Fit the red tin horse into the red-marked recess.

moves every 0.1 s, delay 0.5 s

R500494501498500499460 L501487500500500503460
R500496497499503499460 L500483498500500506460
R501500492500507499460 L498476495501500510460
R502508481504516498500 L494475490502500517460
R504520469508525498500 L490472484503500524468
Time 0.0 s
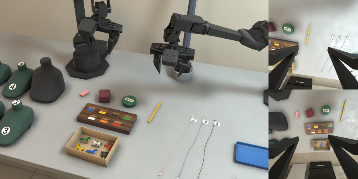C538 R467632471500600501595500470066 L529654461501600500595499469066

R504530461512533498460 L488476480505500528500
R505537456514537498462 L486481477506499529500
R505539454514538498500 L485482475506499530500
R505539453514539498500 L484481475506498531500
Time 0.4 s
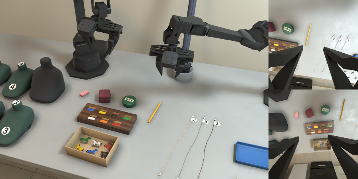C538 R467633469501600502593500464056 L528655460497600502595503469037

R505539453514539498500 L484481474506499531500
R505538454515539498500 L484480474506499531500
R505538454515539497500 L485489473507499530500
R505538454514538497500 L484500472508498528500
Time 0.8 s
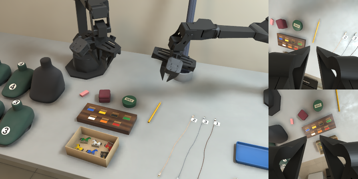C538 R469644457506599516573507432020 L523656454473596508591528471014

R505539455514538497500 L484504472508497527500
R505540457514538498500 L483502472508496526500
R505540461513537497500 L483502474508497526500
R505540465511535497500 L482506475509497525500
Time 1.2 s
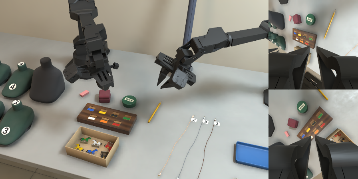C538 R471658442516595528538520410008 L517659446448584516580554474014

R504534471508528497500 L484506476508497524500
R504527477504519498500 L485505477508497521500
R503518484501510498500 L489502480506497516500
R503509489 L492500485505497512500
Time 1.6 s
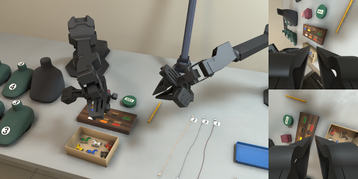C538 R473670431529590533503533406008 L513662439430568521564573479014

R502502492498502499500 L496498490
hold
hold
hold
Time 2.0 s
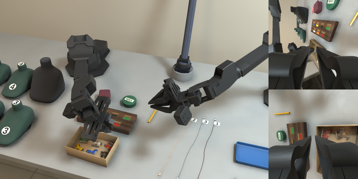C538 R474683422540586532476544413008 L507665432415546525543589486014

R500493498 L500495499
R499497500500500499500
R498502501501500499500
R496507502501500498500
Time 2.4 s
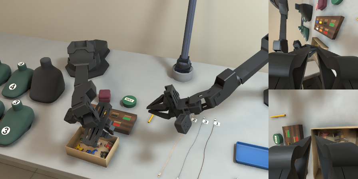C538 R474686421541586532475544414008 L506666430412540525539591489014

R496511502501500497500
R497512501501501497500 L500494499
R499508500
R500507500
R501508500
R500506500
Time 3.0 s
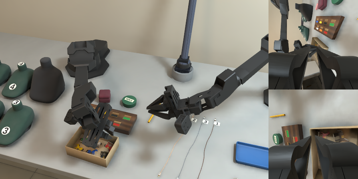C538 R474689422541585534476546414008 L506666430412540525539591489014

R500503499
R500502499
R500503499
R500504499
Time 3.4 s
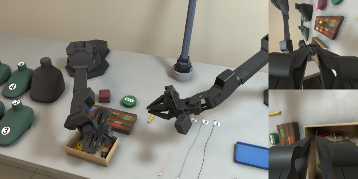C538 R474694422543583535476548416008 L506666430412540525539591489014

R500504500499500501493
hold
R500503500500500501500
hold
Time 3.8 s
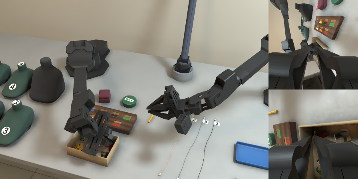C538 R474696422544583534476547415007 L506666430412540525539591490014

hold
hold
hold
hold
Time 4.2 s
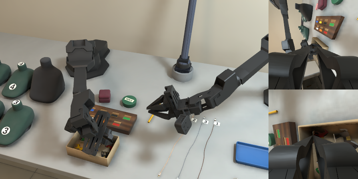C538 R474696422544583534476547415001 L506666430412540525539591490014

R501490498496500501500
R501477496493501500500
R501467495
R501458493493500499500
R500445493492500499500
R501435495491500498500 L499493499
R507432504485499495500 L495490501499500503500
R515434514480499492500 L490489503498501504500
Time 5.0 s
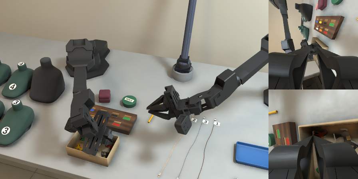C538 R474696422544584532475546415001 L506666430412540525539591490014

R522442525475499490500 L484490507498502506500
R527450534473499490500 L479492509497502506500
R529456539473499490500 L476496511498502506500
R528460540473499490500 L475498511498502506500
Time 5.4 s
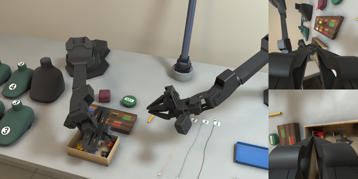C538 R474689422544584531476545414000 L506666430412540525539591490014

R524464536476500491500 L477498510498502505500
R519467531479500492500 L480496508498501505500
R514471523484500494500 L484494506498501504500
R510474516488500495500 L488492504
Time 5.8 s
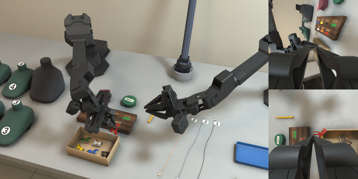C538 R479678429552584514481528406000 L503667432411538526536592488014

R507478509
hold
R503482502494500498500 L496489500
hold
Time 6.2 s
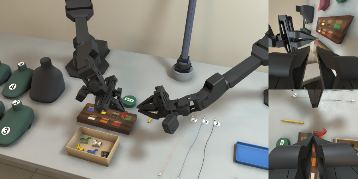C538 R486672440559581498483509402000 L497669435411536527533593486014

hold
L496491502499499501500
L494494505499498499500
L492497509500497497500
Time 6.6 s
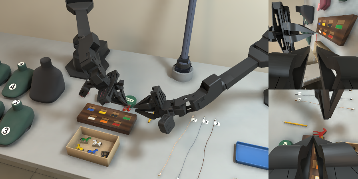C538 R488671443560579494483505402000 L495670435410535527532594486014

L489498512500496495500
L486498511
L484497508498498498500
L484496505498499500500
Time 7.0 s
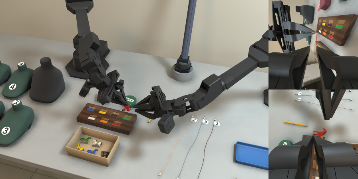C538 R488671443561579493483504402000 L495670435410535527532593485014

L486494503
L490492502
L493491501
hold
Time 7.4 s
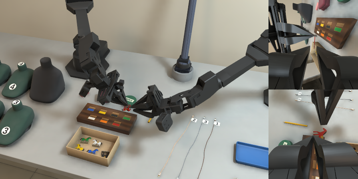C538 R488671443561579493483504402000 L492673439412541524539591488014

L496489500499500503486
hold
hold
hold
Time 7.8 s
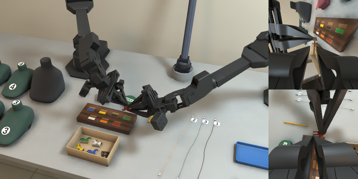C538 R488671444561579493483504402000 L489674440413543523541590488014

hold
hold
hold
hold
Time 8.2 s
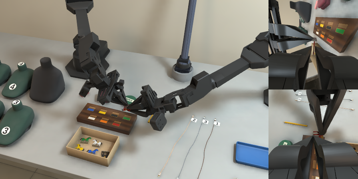C538 R488671444561579493483504402000 L489675440413543523541590487001

R502482500496500499514
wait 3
R502479499495500499500
R501474498494500500500
R499470498494499501500 L498488500496501503500
